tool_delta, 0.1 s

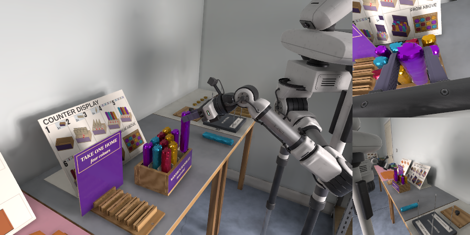R 55 366 841, -78 50 38, 44 0 90, 39. Base. Camera 633, 1 40 91, 100 -3 0

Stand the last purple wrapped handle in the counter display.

R502497520500498499497 B500500500
